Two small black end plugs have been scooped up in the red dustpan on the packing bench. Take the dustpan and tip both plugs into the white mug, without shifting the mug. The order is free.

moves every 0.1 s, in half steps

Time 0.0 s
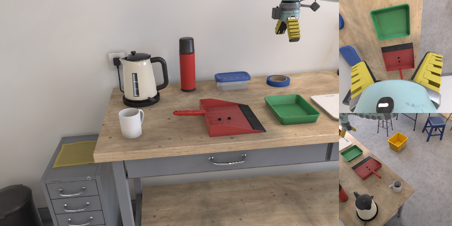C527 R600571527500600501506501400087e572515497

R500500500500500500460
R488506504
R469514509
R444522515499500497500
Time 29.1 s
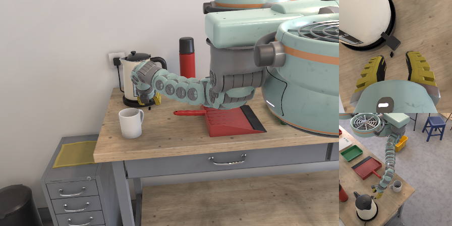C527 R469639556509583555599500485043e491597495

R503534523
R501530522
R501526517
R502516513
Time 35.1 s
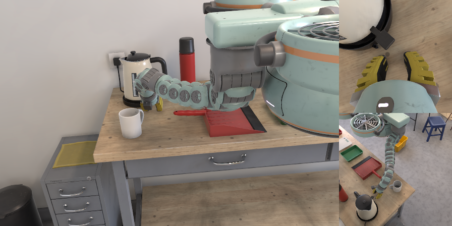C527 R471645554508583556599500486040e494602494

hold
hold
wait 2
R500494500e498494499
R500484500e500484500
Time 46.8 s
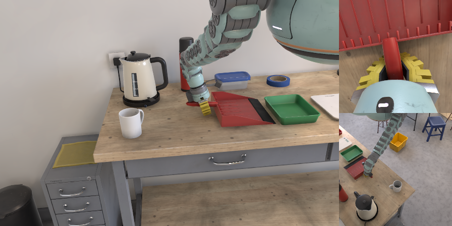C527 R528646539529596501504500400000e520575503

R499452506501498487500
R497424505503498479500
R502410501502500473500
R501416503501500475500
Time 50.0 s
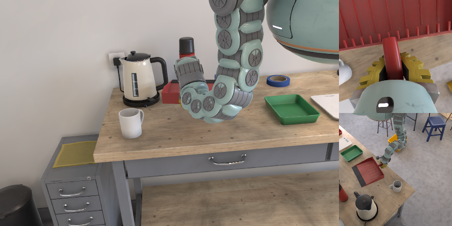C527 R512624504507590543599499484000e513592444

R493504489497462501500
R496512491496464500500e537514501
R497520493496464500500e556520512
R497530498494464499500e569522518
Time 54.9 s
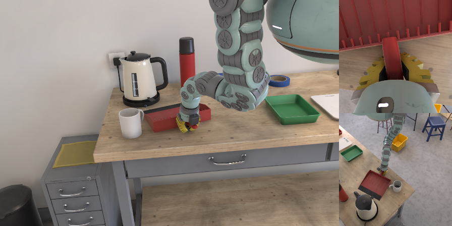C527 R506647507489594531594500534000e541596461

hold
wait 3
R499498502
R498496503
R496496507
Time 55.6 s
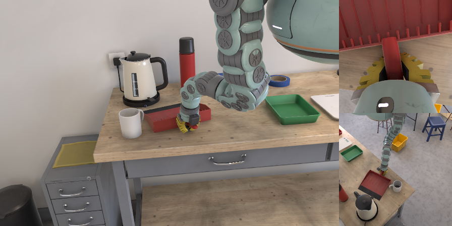C527 R506647507489594531594500534000e541596462

R496498511
R496498511
R496498511
R496498511
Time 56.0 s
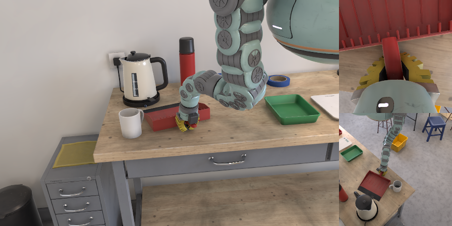C527 R505647509489595531594500534000e540596463

R496500511
R497500510
R496498507
R496498507
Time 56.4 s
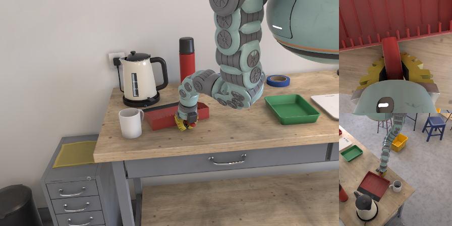C527 R505647511489595531594500534000e539595465

R496498507
R497500505
R499500506
R499498506
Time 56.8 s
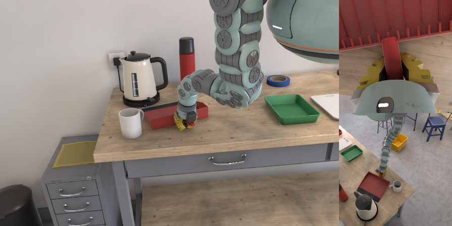C527 R504647512489594531594500534000e538595466

R498498508
hold
R499500506
R499498506
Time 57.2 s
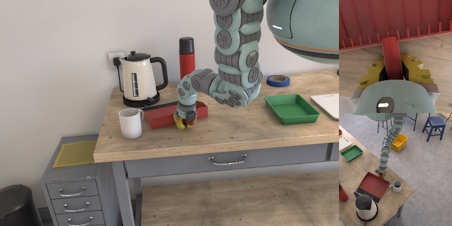C527 R504647514489594531594500534000e537595467

R497498505
R498498503
R498498503
hold
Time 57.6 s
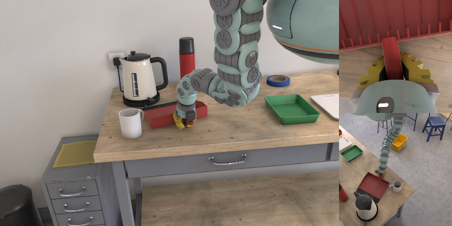C527 R503647514489595531594500534000e537595468

hold
hold
hold
R499500502
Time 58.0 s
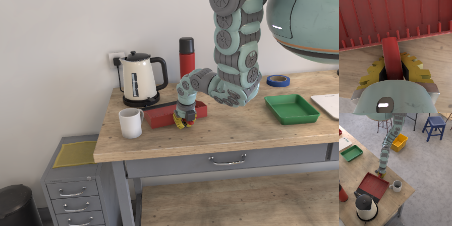C527 R503647515489595531594500534000e537595468

R498500503
hold
R498498503
hold
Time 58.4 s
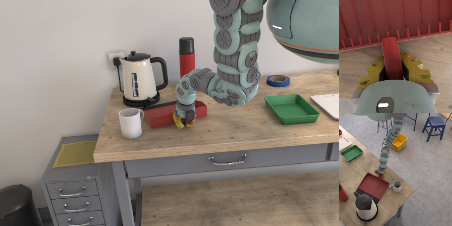C527 R503647515489595531594500534000e536595468

R498500503
R498500503
hold
R501498503
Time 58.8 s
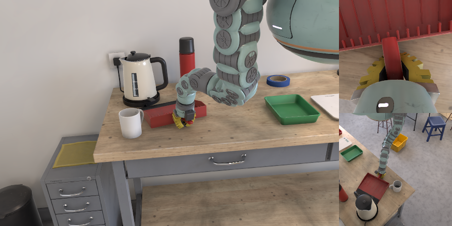C527 R503647516489594531594500534000e536595469

R501500503
hold
hold
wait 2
R499498502
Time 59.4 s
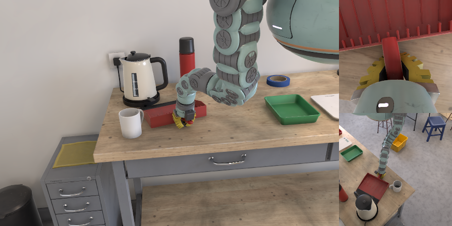C527 R503647516489594531594500534000e536595469

R498498503
hold
R498500503
R500500504
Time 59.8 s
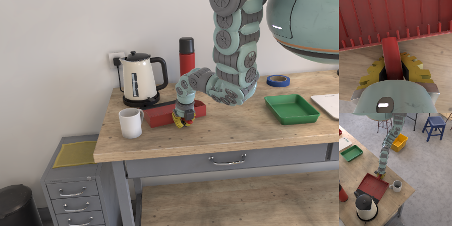C527 R502647517489594531594500534000e535594470

R500498504
R499498506
hold
R498498499
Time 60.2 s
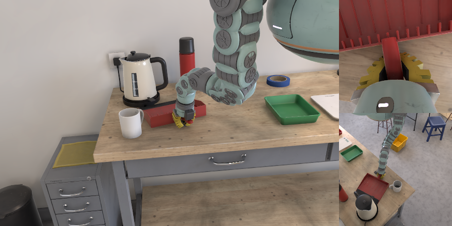C527 R502647517489595531594500534000e535594470

hold
hold
hold
hold
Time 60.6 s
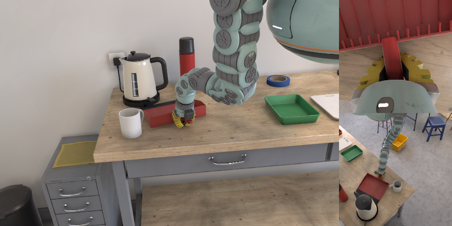C527 R502647517489594531594500534000e535594470

hold
R502498497
R503498490
R508500484
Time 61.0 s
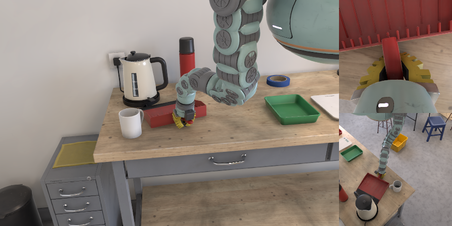C527 R503647516489595531594500534000e535594469

R507500481
R508498479
R509496477
R513494475503500502500
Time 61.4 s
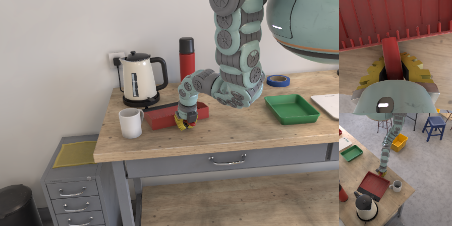C527 R505647511489595531594500534000e539595466

R514494473
R515496472505500503500
R518498474508500502500
R519498472508500502500
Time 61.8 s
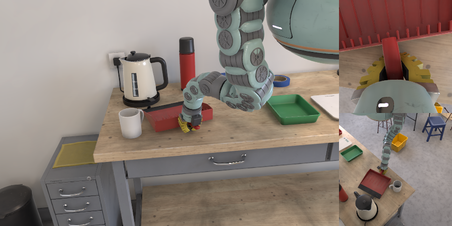C527 R508646505488593534594500534000e544595460

R518494474508500502500
R518490478510500503500
R518490478513500505500
R513490482513500505500
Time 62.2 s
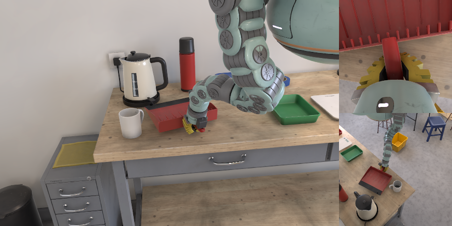C527 R512645500485590541594500534000e550595452

R510492483513500505500
R507490485511500504500
R508492484510500503500
R507496485
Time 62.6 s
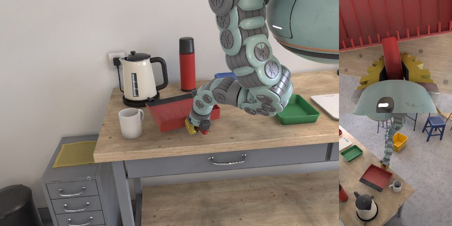C527 R514643496483587547594500534000e554594446

R506498490504500500500
hold
R499498497
hold
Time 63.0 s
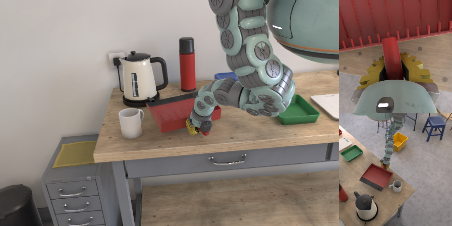C527 R514643495483586547594500534000e555594444

R500498500
R499498502503500502500
R499492502e497498493
R500482500e497488493
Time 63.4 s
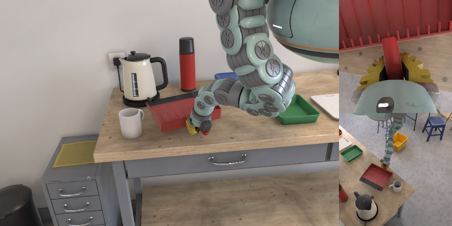C527 R514642495483586548594500534000e555594444

R500470500e498472496
R500460500e499460497
R500450500e501452498
R500442500e500448500
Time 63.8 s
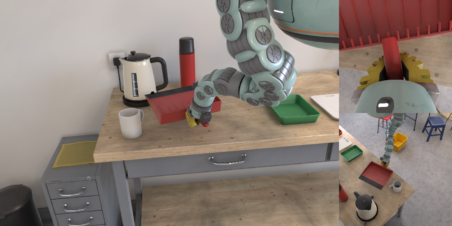C527 R514633495483586548594500534000e555586444

R500440500e500448500
R500444500e500450500
R500450500e501454498
R500454500e498456499
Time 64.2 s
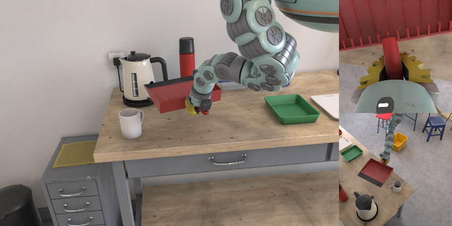C527 R514622495483586548594500534000e555575444

R500454500e498456499
R500452500e498454499
R500452500e498454499
R499452502e498454499
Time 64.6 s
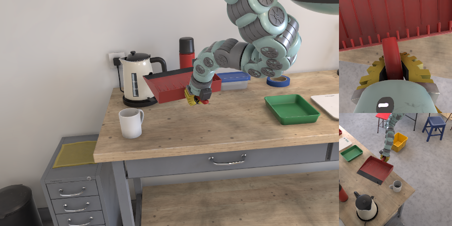C527 R514612495483586548594500534000e555566444

R500454500e500454500
R500452500e500454500
R500452500e498454499
R500452500e498456499
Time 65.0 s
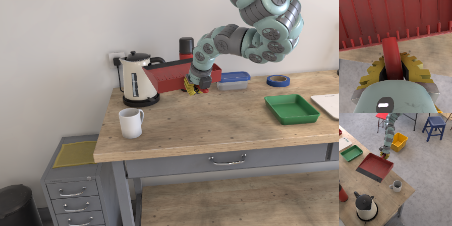C527 R514602495483586548594500534000e555556444

R500460500e498458499
R500470500e498466499
R500482500e500480500
Re498494499
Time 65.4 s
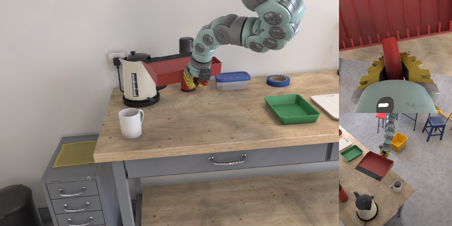C527 R514597495483586548594500534000e555548444

hold
hold
hold
R492504490502504501500
R481510477502506501500
